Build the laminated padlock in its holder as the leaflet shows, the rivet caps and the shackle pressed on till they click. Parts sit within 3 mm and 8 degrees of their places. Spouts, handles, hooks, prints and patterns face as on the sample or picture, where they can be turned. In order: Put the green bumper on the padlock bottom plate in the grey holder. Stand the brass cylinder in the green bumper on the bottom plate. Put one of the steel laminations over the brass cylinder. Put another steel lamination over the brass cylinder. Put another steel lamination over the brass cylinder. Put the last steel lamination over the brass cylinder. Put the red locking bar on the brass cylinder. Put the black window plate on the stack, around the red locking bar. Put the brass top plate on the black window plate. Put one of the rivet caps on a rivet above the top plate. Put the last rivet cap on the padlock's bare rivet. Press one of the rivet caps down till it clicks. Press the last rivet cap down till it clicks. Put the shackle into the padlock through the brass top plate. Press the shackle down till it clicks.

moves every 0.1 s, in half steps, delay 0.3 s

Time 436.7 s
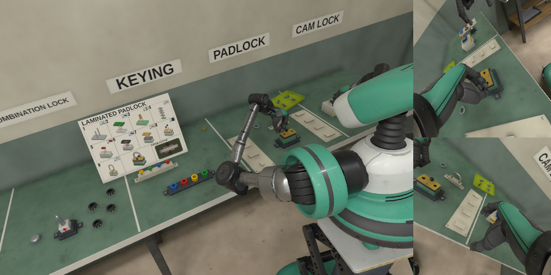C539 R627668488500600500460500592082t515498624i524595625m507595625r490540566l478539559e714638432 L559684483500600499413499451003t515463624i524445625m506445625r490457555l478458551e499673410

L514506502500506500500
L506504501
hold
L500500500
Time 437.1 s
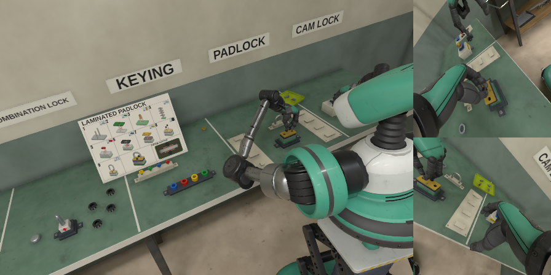C539 R627668488500600500460500592082t515498624i524595625m507595625r490540566l478539559e714638432 L569684485500600500410500457003t515463624i524445625m506445625r490457555l478458551e506673415

L498500500
hold
hold
hold
L500506500498502498500
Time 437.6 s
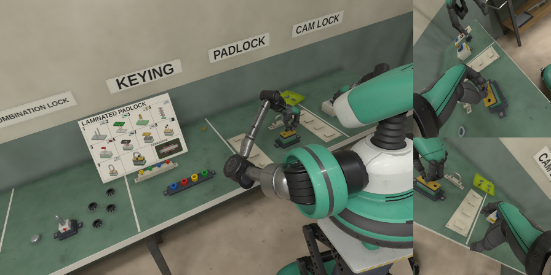C539 R627668488500600500460500592082t515498624i524595625m507595625r490540566l478539559e714638432 L570685486500600500409500459003t515463624i524445625m506445625r490457555l478458551e506673416

L500514500497502494500
L500516498
L500514498
L500512500
L500512500
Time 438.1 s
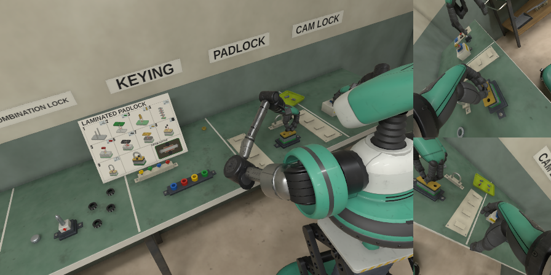C539 R627668488500600500460500592082t515498624i524595625m507595625r490540566l478539559e714638432 L570686486501600499409501459003t515463624i524445625m506445625r490457555l478458551e506674415

L500512500
L500510500
hold
hold
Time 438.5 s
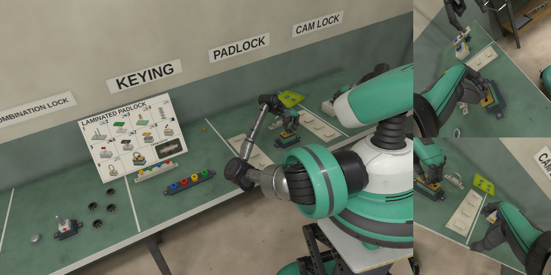C539 R627668488500600500460500592082t515498624i524595625m507595625r490540566l478539559e714638432 L570690486503600498409502460003t515463624i524445625m506445625r490457555l478458551e506675414

hold
Lt500495498i500503499m500502499
Lt499500500i500501500m500501500
Lt500501500i500499500m500499500
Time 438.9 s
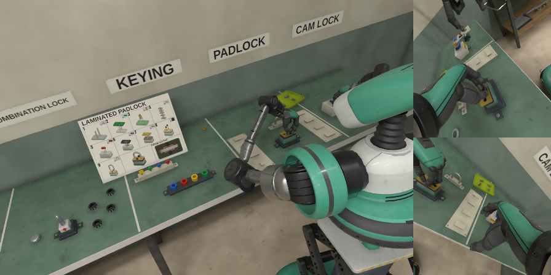C539 R627668488500600500460500592082t515498624i524595625m507595625r490540566l478539559e714638432 L570691486503600498409502460003t515463624i524445625m506445625r490457555l478458551e506676414

Lt500501500i499498500m500498500
L500500498t500502500i500497500m500498500
Lt500503500i500497500m500497500
Lt501505500i500494500m500493500r500501504l501501503
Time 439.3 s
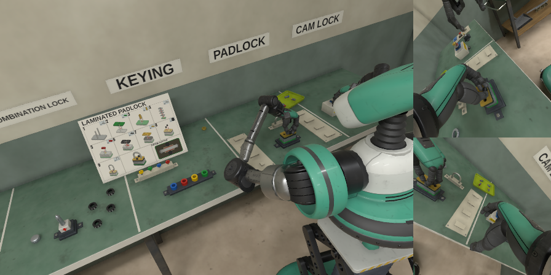C539 R627668488500600500460500592082t515498624i524595625m507595625r490540566l478539559e714638432 L570691486503600498409502460006t514465625i524444626m506444626r490457555l478458551e506676414

Ll500501503
Lm500497500r500502507l501502506
Lr500501504l500501503
Lr500500502
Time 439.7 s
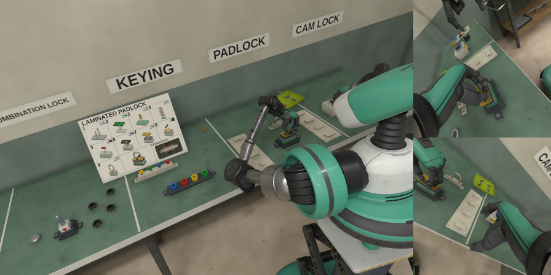C539 R627668488500600500460500592082t515498624i524595625m507595625r490540566l478539559e714638432 L570691486503600498409502460015t515469625i524439625m506438625r490458557l478459552e506676414

Lr500500502l500500502
hold
Lr500500502
Lt500499500r500500502l501500502
L500494500
L500484500
L506476503t500501500m500499500r500501501
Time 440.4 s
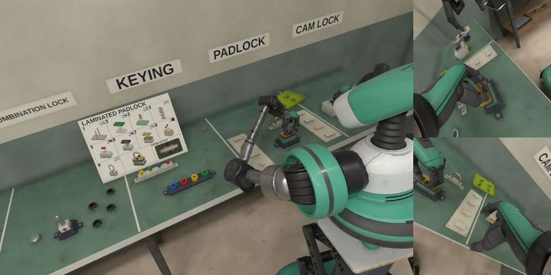C539 R627668488500600500460500592082t515498624i524595625m507595625r490540566l478539559e714638432 L570691486503600498409502460018t515470625i524437625m506437625r490459564l478460558e506676414

L519476511499500504500
L524488514499500506500
L521504511501500506500
L511516508
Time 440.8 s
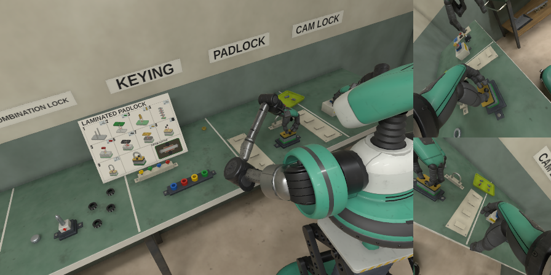C539 R627668488500600500460500592082t515498624i524595625m507595625r490540566l478539559e714638432 L570689486503600498409502460017t515469625i524437625m506437625r490459565l479461559e506675415

L506518503
L502516502
L500522502
L500528502t500499500
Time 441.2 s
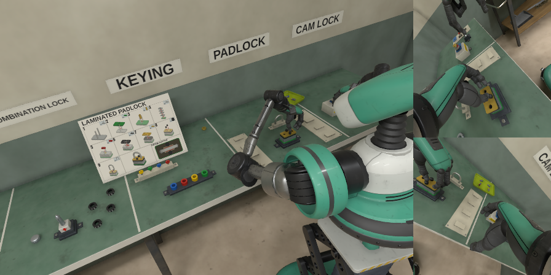C539 R627668488500600500460500592082t515498624i524595625m507595625r490540566l478539559e714638432 L574688488499600498409499460019t515470625i524437625m506436625r490460566l479461559e510673418

L500532502
L500534502
Lt499499500
hold
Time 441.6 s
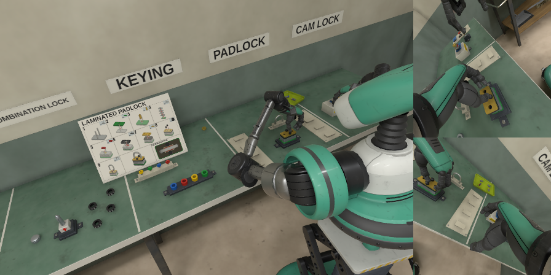C539 R627668488500600500460500592082t515498624i524595625m507595625r490540566l478539559e714638432 L574689488499600499409499459020t515471624i524437625m506436625r490460566l479461559e510673418

L499530504498500498500
hold
hold
L500520502t499498501
L500510502
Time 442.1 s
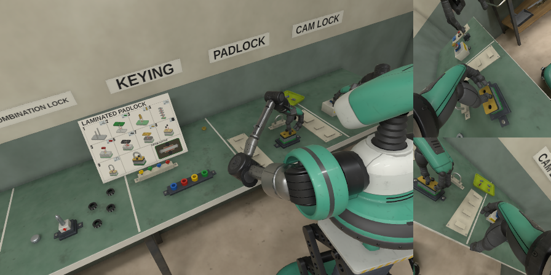C539 R627668487500600500460500592082t515498624i524595625m507595625r490540566l478539559e714638432 L574689488498600499409498459019t515471624i524437625m506436625r490460566l479461559e510673418

L497494506t499498501
L494482511
L489480523
L484490528t500501499
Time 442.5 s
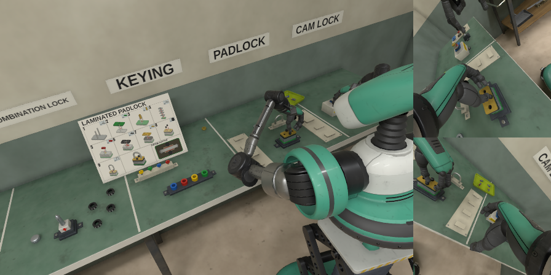C539 R627668488500600500460500592082t515498624i524595625m507595625r490540566l478539559e714638432 L574689488498600498409498459019t515471625i524437625m506436625r490460566l479461559e510673419

L489506521
L495516509
L499520504
L500518502
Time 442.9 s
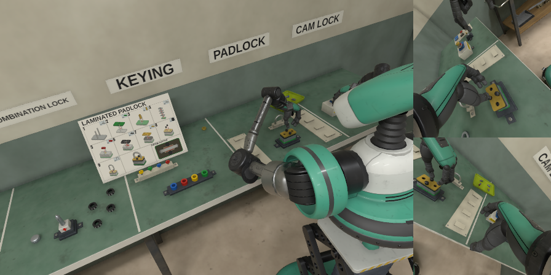C539 R627668488500600500460500592082t515498624i524595625m507595625r490540566l478539559e714638432 L572687493499600498409499459018t515469625i524437625m506436625r490460566l479461559e511671421

L500520500
L500524500
L500530502t500500501
L499532504
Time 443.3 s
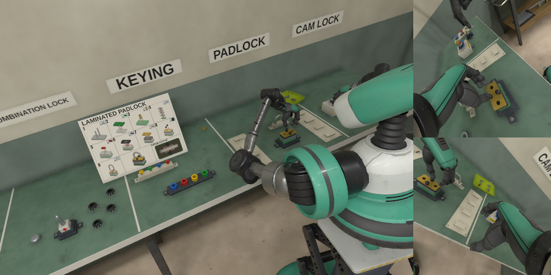C539 R627668488500600500460500592082t515498624i524595625m507595625r490540566l478539559e714638432 L571689494500600499409499459019t515470624i524437625m506436625r490460566l479461559e512671420

L500532502
hold
hold
hold
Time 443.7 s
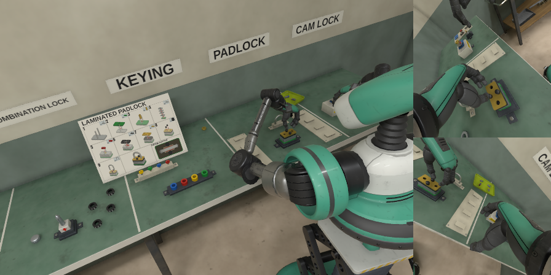C539 R627667487500600500460500592082t515498624i524595625m507595625r490540566l478539559e714638432 L571689494499600499409499459019t515470624i524437625m506436625r490460566l479461559e512671420

L500522502
L500510502
L499490506
L499472508t500502501i500498500m500499500
L498462512502496498500
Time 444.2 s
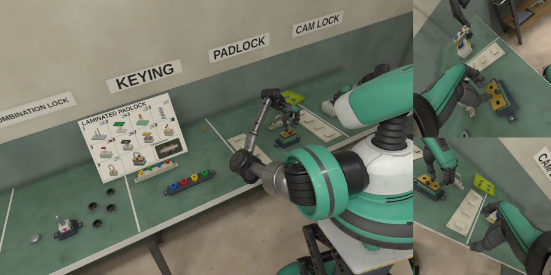C539 R627668488500600500460500592082t515498624i524595625m507595625r490540566l478539559e714638432 L571689494498600498409498459019t515470624i524437625m506436625r490460566l479461559e512671421

L498470514502492498500t500501500i500499500
L496482516500484500500t500500499
L495490520500478500500
L495494522500470500500
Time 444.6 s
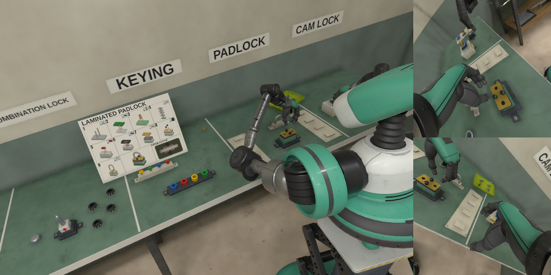C539 R627668488500600500460500592082t515498624i524595625m507595625r490540566l478539559e714638432 L571684496499600498409499458021t515472625i524435625m506435625r490460566l479461559e512669422

L495496522500466500500
L495498520502462500500e494496497
L495500522502462500500e494496497
L495500522502462500500
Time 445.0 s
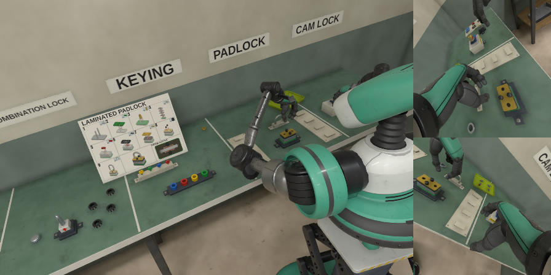C539 R627668488500600500460500592082t515498624i524595625m507595625r490540566l478539559e714638432 L570682500500600498417499445021t515471624i524435625m506435625r490460566l479461559e513668423

L495502522500462500500
L495500522500462500500
L495500522500462500500
L497500522502462500500
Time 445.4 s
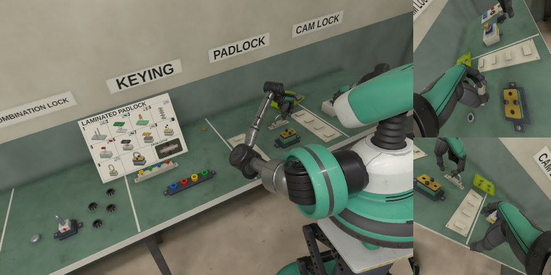C539 R627668488500600500460500592082t515498624i524595625m507595625r490540566l478539559e714638432 L569682504500600499435499424021t515471624i524435625m506435625r490460566l479461559e512667423

L497500522502462500500
L495500522502462500500
L495500522500464500500
L495502520500464500500
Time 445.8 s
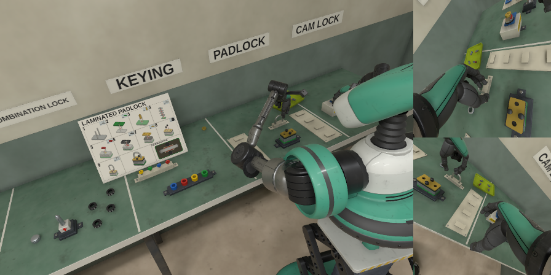C539 R627668488500600500460500592082t515498624i524595625m507595625r490540566l478539559e714638432 L568682510500600499461499408021t515471624i524435625m506435625r490460566l479461559e514667424

L495502522500462500500
L495500522502462500500
L495500522502462500500
L495500520500462500500
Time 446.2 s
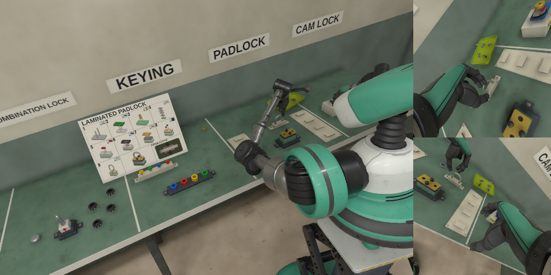C539 R627668488500600500460500592082t515498624i524595625m507595625r490540566l478539559e714638432 L567682514500600499488499401021t515471624i524435625m506435625r490460566l479461559e517666426

L495500522500462502500
L497500522500464502500
L497502520500468500500
L496506516500472500500
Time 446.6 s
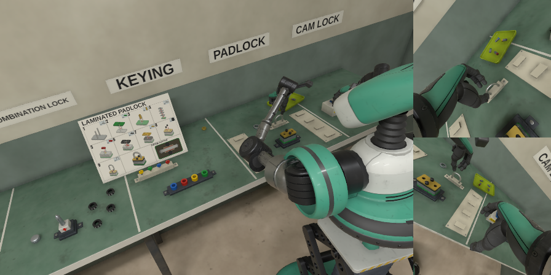C539 R627668488500600500460500592082t515498624i524595625m507595625r490540566l478539559e714638432 L566682519501600500516500401021t515471624i524435625m506435625r490460566l479461559e522664429

L497508510502478500500
L499506504502488500500
hold
hold
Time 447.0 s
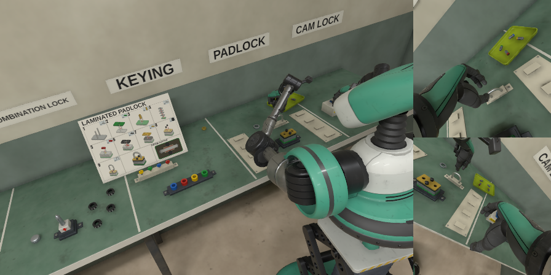C539 R627668488500600500460500592082t515498624i524595625m507595625r490540566l478539559e714638432 L565683523500600500538500407021t515471624i524435625m506435625r490460566l479461559e529662432

L500498500500500500500
L500500500t500498500i500502500m500502500
L500506498t500496499i500502499m500502499r500500499
L502516498t500499500i500501500m500501500r500499500
L502524500
L502530500e497506495
